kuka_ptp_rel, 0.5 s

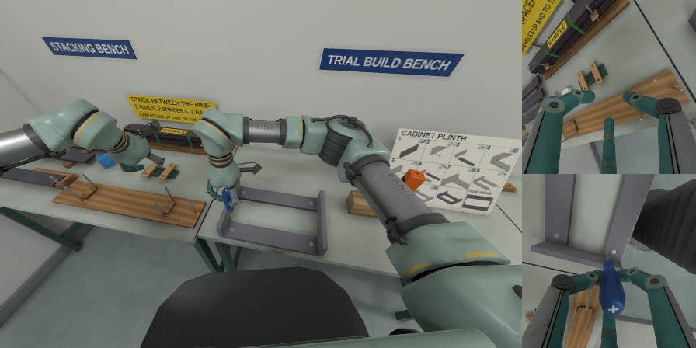R joints 88 3 -86 91 -128 114 79, 444 75 181, -3 1 -100, -88 48 3, 21, tips 0 -16 145, 16 11 145, -18 10 145. L joints 99 60 -95 115 -142 91 -76, 564 332 248, 54 8 -84, -22 -95 -23, 48, tips 0 31 146, 28 -16 147, -28 -16 146. Torso joints 444. Base. Camera 107 -3 622, 70 -5 -71, -7 -100 0

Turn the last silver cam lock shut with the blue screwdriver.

R: PTP_REL {A1 5.30, A2 -1.19, A3 -8.16, A4 -10.31, A5 8.50, A6 -7.52, A7 -60.32}
R: GRIP(6.2)
R: SET_middle({middle_x 0.9, middle_y 1.9, middle_z 0.0})
L: PTP_REL {A1 0.02, A2 0.04, A3 0.00, A4 0.08, A5 -0.02, A6 0.03, A7 0.02}
L: GRIP(46.9)
